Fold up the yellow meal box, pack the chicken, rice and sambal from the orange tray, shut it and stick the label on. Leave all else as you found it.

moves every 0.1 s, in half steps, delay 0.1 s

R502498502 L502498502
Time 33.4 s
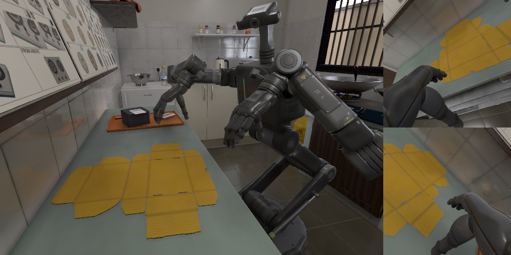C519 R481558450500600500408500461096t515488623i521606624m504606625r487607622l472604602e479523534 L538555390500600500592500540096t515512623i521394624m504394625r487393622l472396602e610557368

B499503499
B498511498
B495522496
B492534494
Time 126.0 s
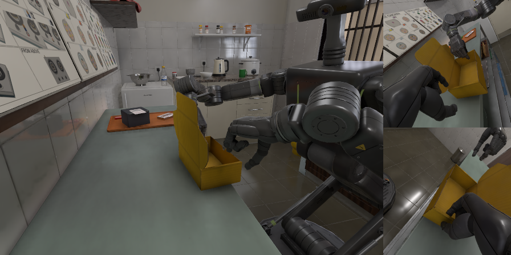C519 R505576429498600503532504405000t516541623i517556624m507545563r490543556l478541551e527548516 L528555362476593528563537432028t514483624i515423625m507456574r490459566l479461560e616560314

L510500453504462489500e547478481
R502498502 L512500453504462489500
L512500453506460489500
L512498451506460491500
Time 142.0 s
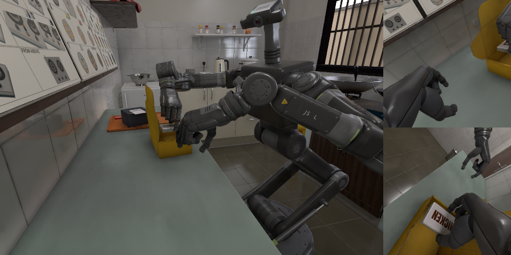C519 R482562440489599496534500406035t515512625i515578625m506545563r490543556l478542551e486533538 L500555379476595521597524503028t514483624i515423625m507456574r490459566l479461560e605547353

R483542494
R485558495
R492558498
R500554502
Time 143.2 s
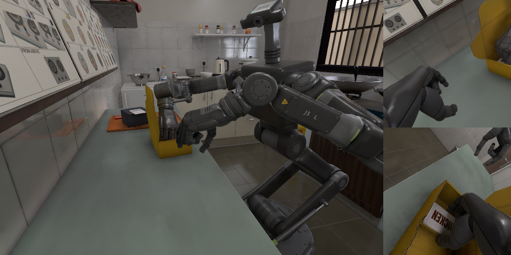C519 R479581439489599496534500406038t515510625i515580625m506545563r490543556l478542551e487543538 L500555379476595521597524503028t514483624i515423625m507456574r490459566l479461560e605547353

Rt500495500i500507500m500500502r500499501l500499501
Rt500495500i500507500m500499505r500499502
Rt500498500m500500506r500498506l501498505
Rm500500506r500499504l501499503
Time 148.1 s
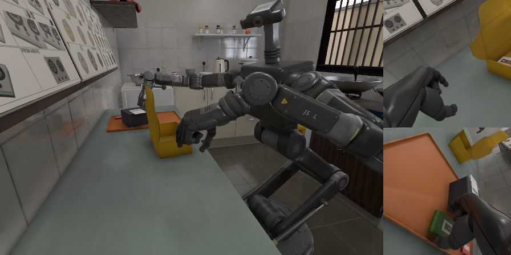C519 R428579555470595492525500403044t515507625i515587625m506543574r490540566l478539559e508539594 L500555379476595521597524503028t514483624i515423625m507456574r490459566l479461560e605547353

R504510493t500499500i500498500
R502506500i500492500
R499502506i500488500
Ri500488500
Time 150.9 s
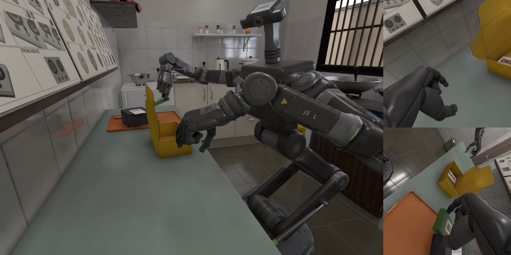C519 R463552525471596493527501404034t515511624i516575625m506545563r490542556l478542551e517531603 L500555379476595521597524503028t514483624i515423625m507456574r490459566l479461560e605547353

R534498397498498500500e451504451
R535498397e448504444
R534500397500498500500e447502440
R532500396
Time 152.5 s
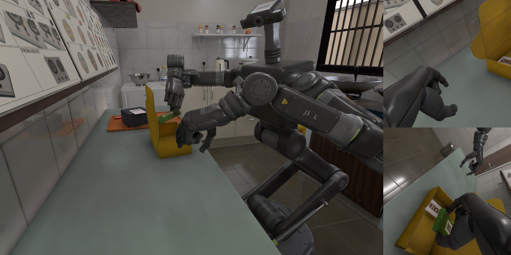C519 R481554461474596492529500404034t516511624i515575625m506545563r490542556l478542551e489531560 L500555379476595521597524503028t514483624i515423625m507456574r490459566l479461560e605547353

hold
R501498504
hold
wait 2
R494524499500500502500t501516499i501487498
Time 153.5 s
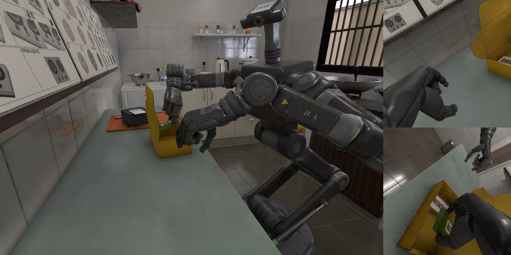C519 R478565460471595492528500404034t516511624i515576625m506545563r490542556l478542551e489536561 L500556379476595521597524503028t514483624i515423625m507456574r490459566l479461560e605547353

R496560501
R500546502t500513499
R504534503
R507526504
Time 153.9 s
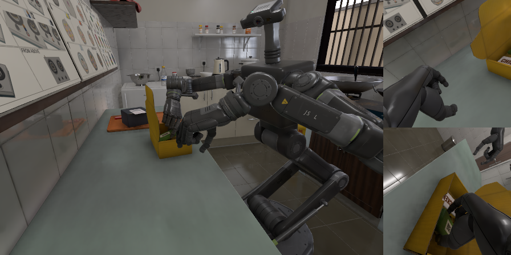C519 R477577459470595492527500404034t516511624i515576625m506545563r490542556l478542551e490543561 L500555379476595521597524503028t514483624i515423625m507456574r490459566l479461560e605547353

R507524506t499510499i501490498e503506507
R503514505t500503500i501497500
Rt500499500i500501500
Rt501499500i500501500
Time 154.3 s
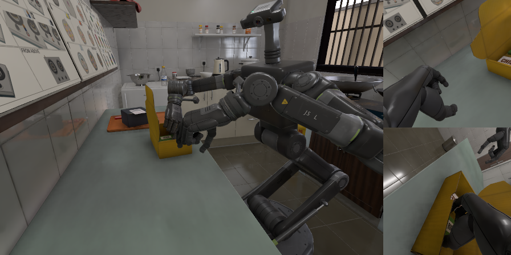C519 R478581460470595492527500404035t515510624i515577625m506545563r490542556l478542551e491544562 L500555379476595521597524503028t514483624i515423625m507456574r490459566l479461560e605547353

Rt501498500i500502500
Rt500498500i500502500
Rt500495500i500507500m500500502r500499501l500499501
Rt499495500i500508500m500499506r500497503l500498504
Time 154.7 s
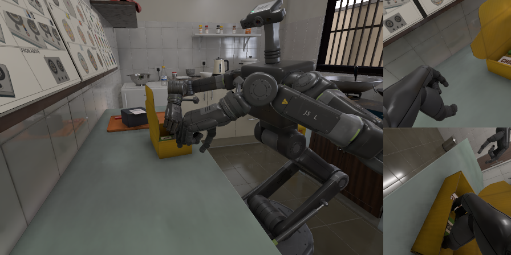C519 R478581460470595492527500404039t516508624i515579625m506545563r490542556l478542551e491544563 L500555379476595521597524503028t514483624i515423625m507456574r490459566l479461560e605547353

Rt499498500m500498507r500498506l500499503
Rt499501500m500499507l501499506
R504492503m500500505r500500503
R505466503498502500500t500502500m500501504r500500502l501499504
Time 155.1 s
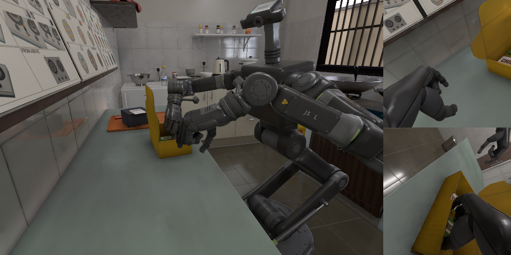C519 R478581460470595492527500404044t515505624i515587625m506543571r490540562l478540556e491544562 L500555379476595521597524503028t514483624i515423625m507456574r490459566l479461560e605547353

R509436504498504500500r500500502l500500502
R513412509500506500500r500500502
R511408517500508500500r500500502l500500501
R499428547500516498500r500500502
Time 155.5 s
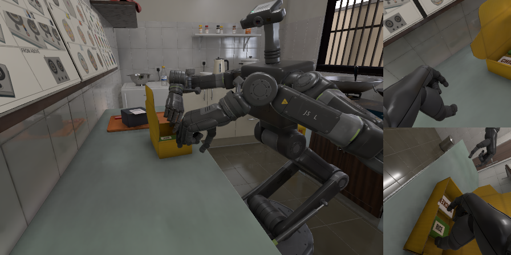C519 R480567461470595492524500403044t515506624i515587625m506544574r490540564l478539559e490540562 L500555379476595521597524503028t514483624i515423625m507456574r490459566l479461560e605547353

R484456578500526498500t500502500i500499500
R473476601498532498500t500503500i500496500e534482585
R470488604498534498500t500501500i500499500e541486588
R466492605500536498500t500503500i500496500e547490587
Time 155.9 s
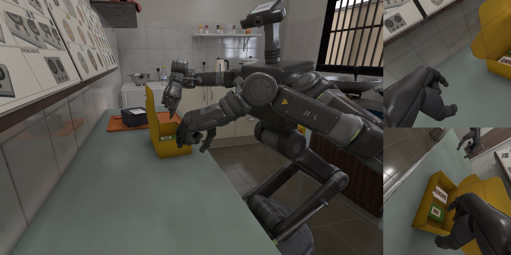C519 R476559477470595497505499400041t515508624i515585625m506544574r490540566l478539560e494534574 L500555379476595521597524503028t514483624i515423625m507456574r490459566l479461560e605547353

R460494604500536498500t499500500i500501500
R447492597500536498500t500499500
R435494589500536498500t500499500
R419492575500536498500
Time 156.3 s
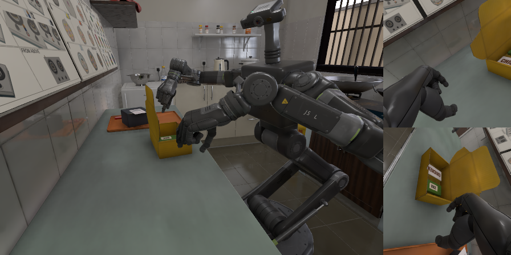C519 R467558498472596505480499402041t515509624i515585625m506544574r490540566l479539560e504532590 L500555379476595521597524503028t514483624i515423625m507456574r490459566l479461560e605547353

R411492567498534498500
R407492563500534500500
R408492561500534500500
R406490558500534500500e490492490
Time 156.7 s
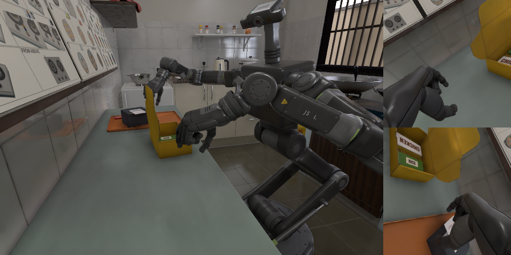C519 R448557512475596511456499410041t515508624i515585625m506544574r490540566l479539560e507532593 L500555379476595521597524503028t514483624i515423625m507456574r490459566l479461560e605547353

R406490560500536500500e488490487
R406492560500536500500
R406492560500534500500
R406492558500534500500
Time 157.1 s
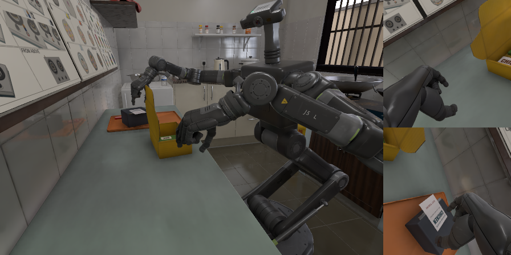C519 R429556524480597516435499424041t515508624i515585625m506544574r490540566l479539560e504531591 L500555379476595521597524503028t514483624i515423625m507456574r490459566l479461560e605547353

R404490560500536500500
R406490558500534500500
R406490560500534500500
R408496559500536502500
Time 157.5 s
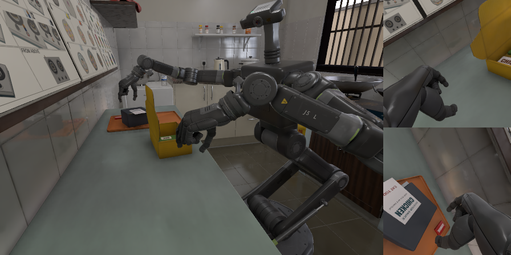C519 R409554537486597520419500442041t515508624i515585625m506544574r490540566l479539560e499529583 L500555379476595521597524503028t514483624i515423625m507456574r490459566l479461560e605547353

R413508554500536502500
R437536538502526500500
R463560523502518500500e486514467
R483572511502512502500e498524491
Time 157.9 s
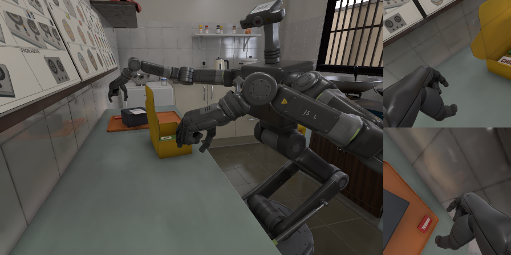C519 R394559547492597522408501461041t515508624i515585625m506544574r490540566l479539560e492527570 L500555379476595521597524503028t514483624i515423625m507456574r490459566l479461560e605547353

R495564503e502526502
R502540500500502502500
hold
hold
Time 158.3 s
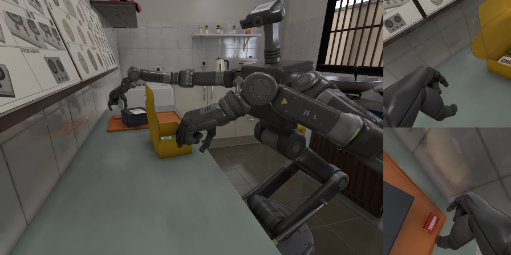C519 R392570548492597522406500465041t515508624i515585625m506544574r490540566l479539560e492532570 L500555379476595521597524503028t514483624i515423625m507456574r490459566l479461560e605547353

hold
R502498500
hold
R504508501
R508522500
R508534500
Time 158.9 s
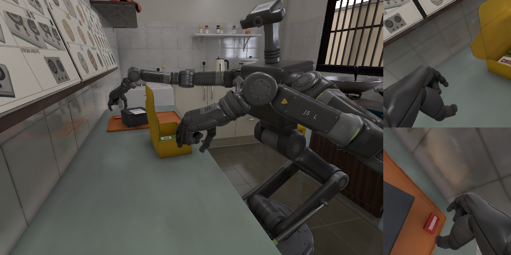C519 R392571547491597522406500465041t515508624i515585625m506544574r490540566l479539560e492532570 L500555379476595521597524503028t514483624i515423625m507456574r490459566l479461560e605547353

R506536501
R504534501
R502530500
R502522498
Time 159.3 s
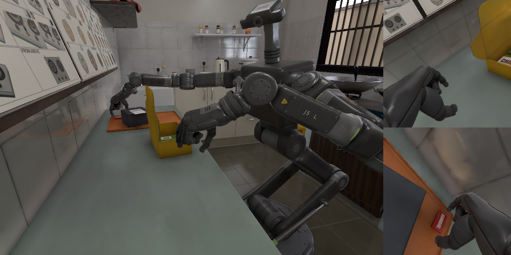C519 R393578548491597523406500465041t515508624i515585625m506544574r490540566l479539560e493536572 L500555379476595521597524503028t514483624i515423625m507456574r490459566l479461560e605547353

hold
R502500500
hold
Rt500505500i500494500
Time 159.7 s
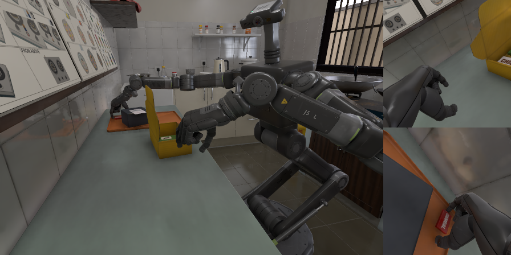C519 R393582547491597523406500465041t515508624i515585625m506544574r490540566l479539560e493538571 L500555379476595521597524503028t514483624i515423625m507456574r490459566l479461560e605547353

Rt500511500i500489500
Rt500511500i500488500
Rt500510500i500489500
Rt500499500i500498500
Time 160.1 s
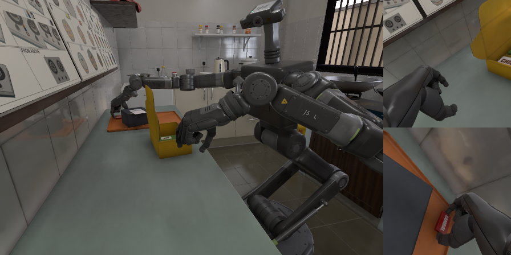C519 R393582547491597523406500465030t515515625i515577626m506544574r490540566l479539560e493538571 L500555379476595521597524503028t514483624i515423625m507456574r490459566l479461560e605547353

Rt500504499i501494499m500500499r500500499l500500499
Rt501509498i502490498m500500497r500500497l501500497
Rt501511498i502489498
R502482500t501513498i501488498m500500497r500500497
R502454500m500500497r500500497l501500498
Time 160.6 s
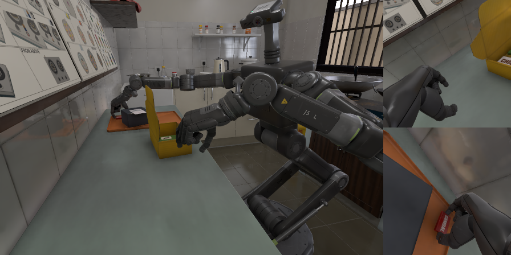C519 R393582547491597523406500465029t515515624i515575625m506544572r490540563l479539557e493538571 L500555379476595521597524503028t514483624i515423625m507456574r490459566l479461560e605547353

R502422500500498500500m500500497l501500498
R504402501500496500500m500500497r500500497l500500498
R509398498500494500500m500500497r500500497l500500498
R516400493500494500500e498452500
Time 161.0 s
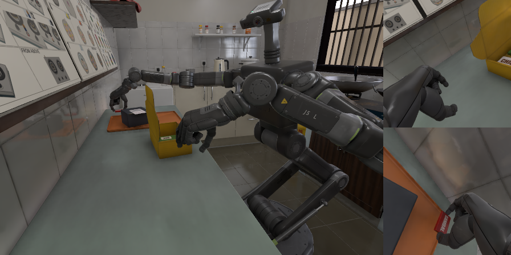C519 R393568547491597522407500464029t515516624i515575625m506544568r490540560l479539555e493532571 L500555379476595521597524503028t514483624i515423625m507456574r490459566l479461560e605547353

R535420479500486500500m500500497r500501498l500501498
R563456462500472500500
R584486448500462500500
R596502442500460500500m500501498r499501499l500501498
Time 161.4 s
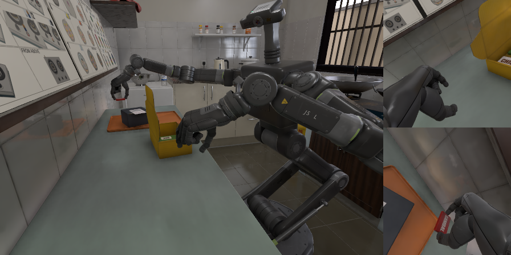C519 R400553543488597521411500454029t515516624i515575625m506544565r490540558l479540553e494526576 L500555379476595521597524503028t514483624i515423625m507456574r490459566l479461560e605547353

R600506439500460498500
R603508437498458498500
R601508435498458498500r500501499l500501499e524508533
R601508437498460498500e523504529
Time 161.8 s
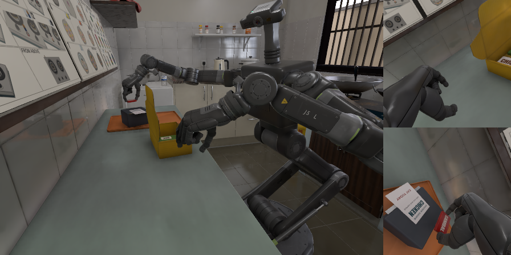C519 R419554530482597518428500430029t515516624i515575625m506545563r490541557l478541551e501530586 L500555379476595521597524503028t514483624i515423625m507456574r490459566l479461560e605547353

R601508437500460498500
R601508437498458500500r500502499
R601508437498458500500
R601508437498458498500
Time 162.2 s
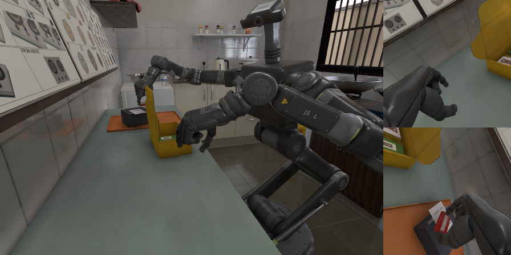C519 R439555517478597512451500413029t515516624i515575625m506545563r490542556l478542551e505531592 L500555379476595521597524503028t514483624i515423625m507456574r490459566l479461560e605547353

R599506437500460498500
R595508434500460498500
R587510426500460498500e482504480
R572508417498460498500e471504463
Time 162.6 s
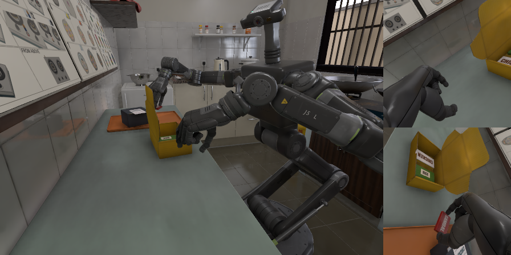C519 R460557503476597506478500402029t515516624i515575625m506545563r490543555l478542550e505533591 L500555379476595521597524503028t514483624i515423625m507456574r490459566l479461560e605547353

R556508405498460500500e459508441
R540508396498462500500e451510421
R529510390500464500500
R523508388500466500500
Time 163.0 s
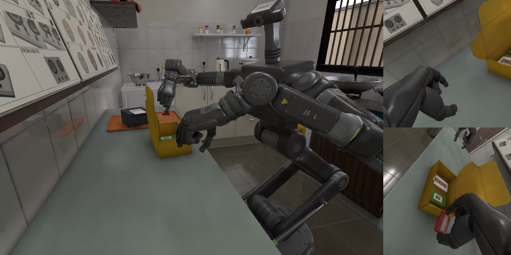C519 R471559484476597499506500400029t515516624i515575625m506545563r490543555l478542550e497534580 L500555379476595521597524503028t514483624i515423625m507456574r490459566l479461560e605547353

R519508396500468500500
R516506413498472500500
R512504439498480500500
R508500473
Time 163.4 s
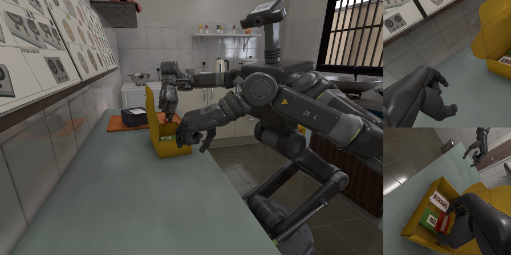C519 R475562462477597494529501404029t515516624i515575625m506545563r490543555l478542550e489536560 L500555379476595521597524503028t514483624i515423625m507456574r490459566l479461560e605547353

hold
R501498504498500502500
R501498504
hold
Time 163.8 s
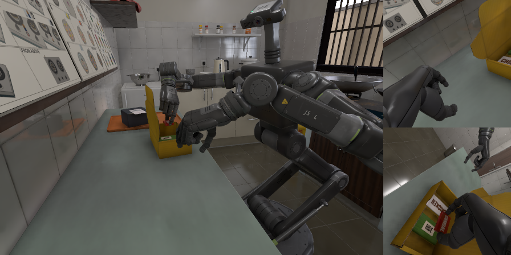C519 R476562458477597492533500406029t515516624i515575625m506545563r490543555l478542550e488537557 L500555379476595521597524503028t514483624i515423625m507456574r490459566l479461560e605547353

R493510503
R481530504
R478552508e503520505
R487560505
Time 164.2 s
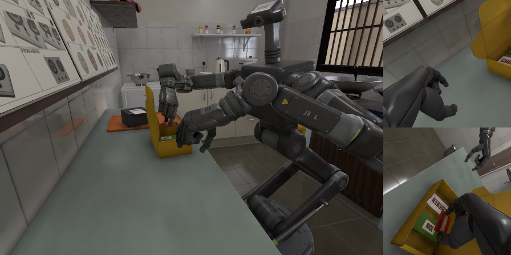C519 R474565458477597492533500406029t515516624i515575625m506545563r490543555l478542550e489538557 L500555379476595521597524503028t514483624i515423625m507456574r490459566l479461560e605547353

R497556504
R502540502
R504524503t501506499i501494499
R502508502t499500500i500499500
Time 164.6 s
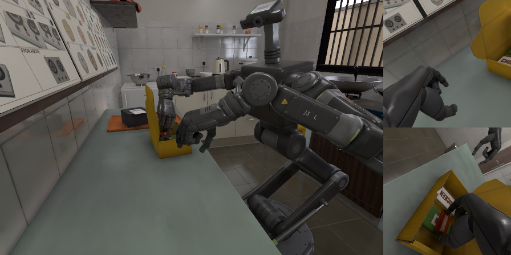C519 R472576459477597492533500406029t515516624i515575625m506545563r490543555l478542550e490543558 L500555379476595521597524503028t514483624i515423625m507456574r490459566l479461560e605547353

Rt500499500i500501500
Rt500499500i500502500
Rt500498500i500502500
Rt500497500i500503500
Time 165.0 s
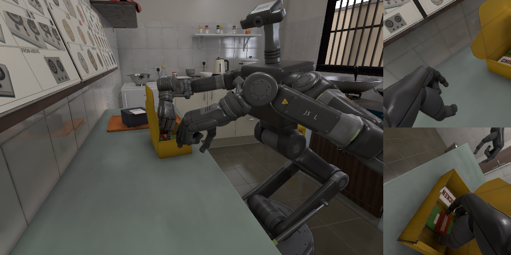C519 R472578459477597492533500406032t515514624i515577625m506545563r490543555l478542550e490544559 L500555379476595521597524503028t514483624i515423625m507456574r490459566l479461560e605547353

Rt500495500i500506500m500499504r500498504l500498503
Rt500497500m500499506l500499503
Rr500498507l501498506
Rm500500506r500500504l501499503
